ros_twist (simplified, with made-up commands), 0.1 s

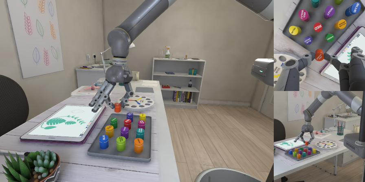R 669 277 85, 3 5 -100, 52 85 6, 24, tips 0 -25 176, 30 108 170, 0 22 178, -30 108 170. Base. Camera 323 730 323, 46 -84 -30, -87 -49 3

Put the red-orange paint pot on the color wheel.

twist: {linear: {x: 0.095, y: -0.200, z: 0.054}, angular: {x: 0.00, y: 0.00, z: 0.00}}
gripper: {position: 0.009}
thumb: {thumb_x: 0.000, thumb_y: 0.000, thumb_z: 0.000}
index: {index_x: 0.000, index_y: 0.000, index_z: 0.000}
middle: {middle_x: 0.000, middle_y: 0.000, middle_z: 0.000}
ring: {ring_x: 0.000, ring_y: 0.000, ring_z: 0.000}
cmd_vel: {linear: {x: 0.000, y: 0.000}, angular: {z: 0.00}}
